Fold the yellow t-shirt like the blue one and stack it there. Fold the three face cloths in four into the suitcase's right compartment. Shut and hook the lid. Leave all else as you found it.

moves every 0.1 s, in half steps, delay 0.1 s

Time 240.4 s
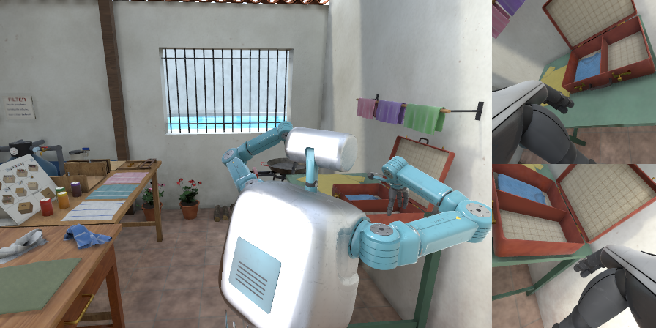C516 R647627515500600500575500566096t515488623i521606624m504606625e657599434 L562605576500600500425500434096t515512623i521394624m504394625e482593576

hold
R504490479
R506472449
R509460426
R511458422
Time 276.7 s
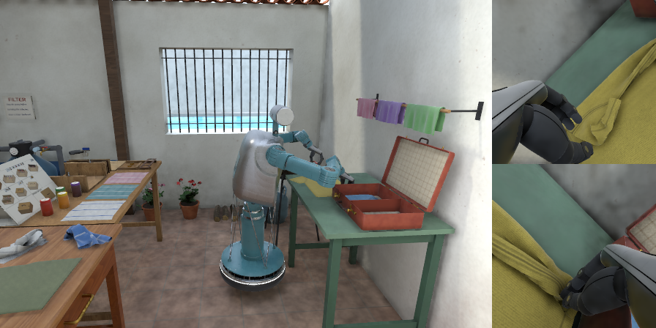C516 R653669672500600500600500507000t513542624i521548625m504550626e602622601 L621644744500600500400500493030t515476624i521431625m504430625e592609814

Rt503484501i500517500m500513500
Rt501491500i500514500m500509500
Rt500498499i500506500m500504500
R502498500t500501500i500500501
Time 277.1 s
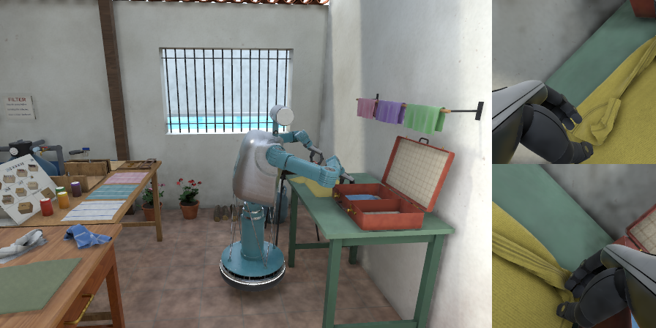C516 R653669672500600500600500507022t515528624i521566625m504564625e602622601 L621644744500600500400500493030t515476624i521431625m504430625e592609814

R502490500t500501500
R500482500i500499500
R498478500
R498474500
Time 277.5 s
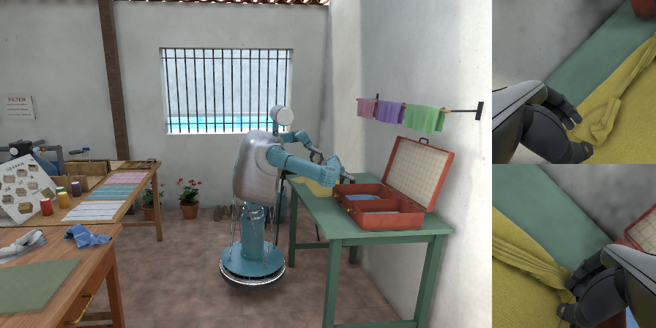C516 R653667672500600500600500507022t515528624i521566626m504565625e602621601 L621644744500600500400500493030t515476624i521431625m504430625e593609814

R498460502
R497444504
R493436507
R493436507e509464507
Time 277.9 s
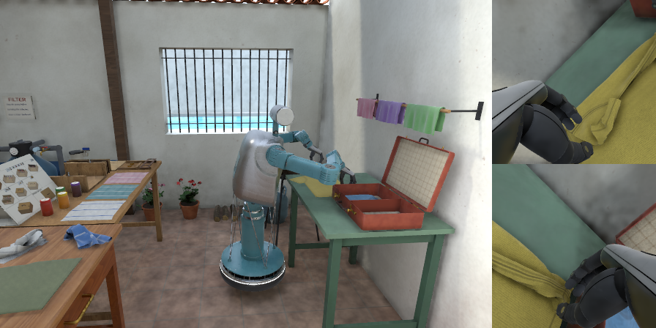C516 R653659672500600500600500507022t515528624i521566625m504565625e603618601 L621644744500600500400500493030t515476624i521431625m504430625e593609814

R495438507
R495442507
R497464504
R498486502
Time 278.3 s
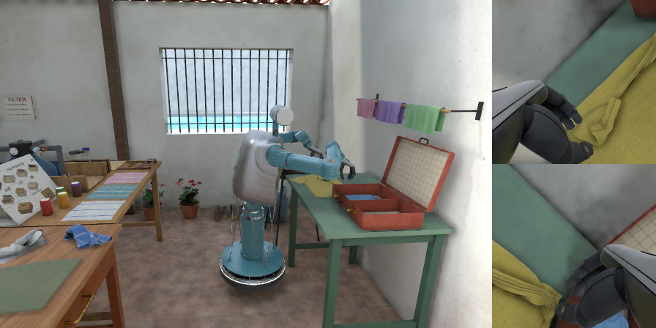C516 R652646674500600500600500507022t515528624i521566625m504565625e604611603 L621644744500600500400500493030t515476624i521431625m504430625e592609814

hold
hold
B499500500
B491499500
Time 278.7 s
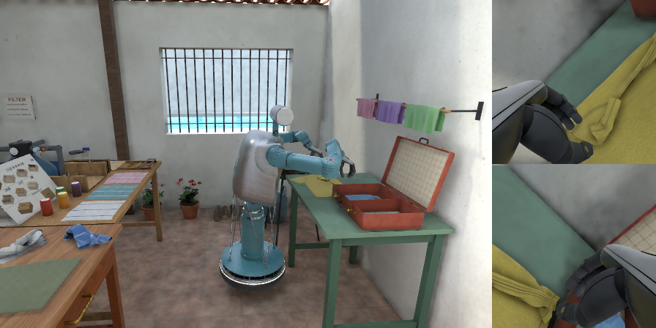C516 R651644674500600500600500507022t515528624i521566625m504565625e605610603 L621644744500600500400500493030t515476624i521431625m504430625e593609814

B478499500
B463498500
B452498500
B445497500
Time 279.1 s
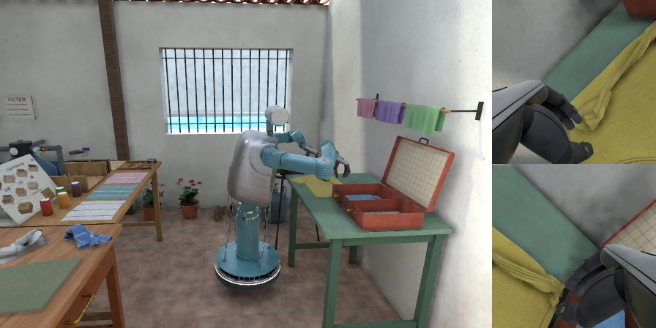C516 R640644673500600500600500507022t515528624i521566625m504565625e596610602 L610644743500600500400500493030t515476624i521431625m504430625e584609813

B443497500
B447498500
B456498500
B468498500
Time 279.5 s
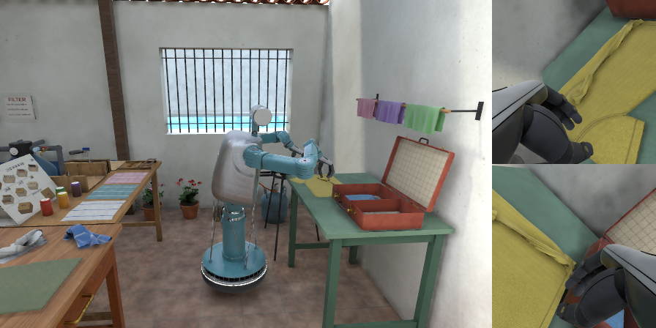C516 R615643671500600500600500507022t515528624i521566625m504565625e572610600 L585644741500600500400500493030t515476624i521431625m504430625e559609811

B483499500
hold
hold
hold
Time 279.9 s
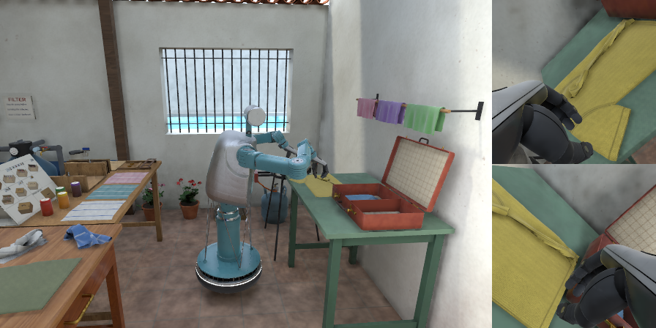C516 R609644670500600500600500507022t515528624i521566625m504565625e562610599 L579644740500600500400500493030t515476624i521431625m504430625e550609810

hold
hold
hold
R498528498t500501500i500499500m500499500 L502528502t500497500i500503500m500502500
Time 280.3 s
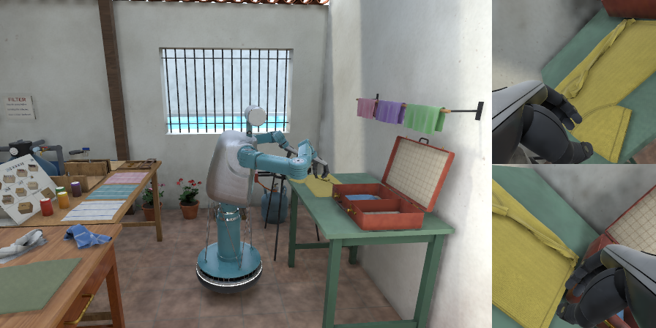C516 R610644670500600500600500507022t515528624i521566625m504565625e563610599 L579644740500600500400500493030t515476624i521431625m504430625e551609810

R496556497t500504500i500498500 L502556504t500495500i500505500m500504500
R495572495t500501500i500499500 L502570504m500504500
R496570497t500503499i500498500m500499500 L502568504m500501500
R496570497500498500500t500499500i500500501m500500501 L502568504t501490497i500506498m500502499
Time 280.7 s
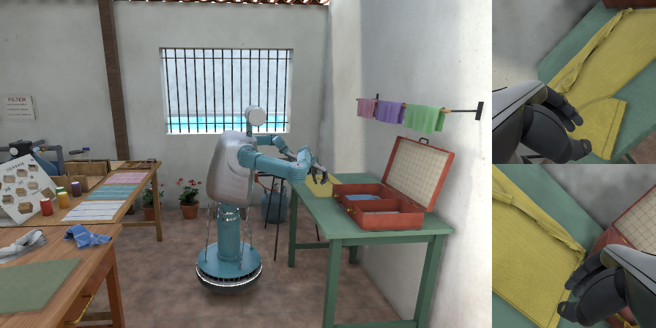C516 R609655669500600500600500507018t515531624i521564625m504564625e562615598 L580655741500600500400500493022t515472624i521436625m504434625e549614811

R496566497i500501500 L503564506t500498499i500502499m500501500
R498542496i500501500 L502542504t500494499i500504499m500502500
Lt500492498i500506499m500503500
Rm500500499 Lt501491498m500503499
